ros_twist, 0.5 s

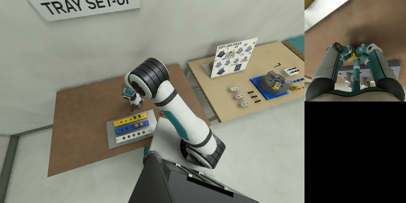R 321 441 19, 20 -10 -97, 70 71 7, 22, tips 0 -18 146, 15 -4 144, 10 17 146, -7 17 144, -14 -10 144. Base. Head 18 66. Camera -2 209 875, 39 12 -91, 30 -95 0

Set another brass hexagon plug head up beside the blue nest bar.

twist: {linear: {x: 0.001, y: -0.001, z: 0.010}, angular: {x: 0.00, y: 0.00, z: 0.00}}
gripper: {position: 0.007}
thumb: {thumb_x: 0.000, thumb_y: 0.000, thumb_z: 0.000}
index: {index_x: 0.000, index_y: 0.000, index_z: 0.000}
middle: {middle_x: 0.002, middle_y: -0.002, middle_z: -0.001}
ring: {ring_x: -0.005, ring_y: -0.003, ring_z: 0.000}
little: {little_x: -0.003, little_y: 0.004, little_z: 0.000}
cmd_vel: {linear: {x: 0.000, y: 0.000}, angular: {z: 0.000}}
head: {pan: 0.00, tilt: 0.00}
